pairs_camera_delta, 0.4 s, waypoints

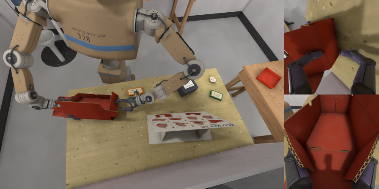R -424 89 894, 86 18 48, 3 92 -39, 126, tips 0 -87 138, 0 79 141. L -147 82 859, -83 29 47, 55 51 66, 45, tips 0 32 130, 0 -30 130. Base. Camera 889, 5 -40 -91

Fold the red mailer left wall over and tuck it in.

R: position x=-1 y=+1 z=+1 rotation rx=-0.7 ry=+0.1 rz=+0.0 thumb thumb_x=+0 thumb_y=+32 thumb_z=+11 index index_x=+0 index_y=-46 index_z=+8 | L: position x=-56 y=-13 z=-20 rotation rx=-3.9 ry=+3.1 rz=-3.0 grip=+1 thumb thumb_x=+0 thumb_y=+0 thumb_z=+0 index index_x=+0 index_y=-1 index_z=+1 | base forward=+0 left=+0 turn_left=+0.0
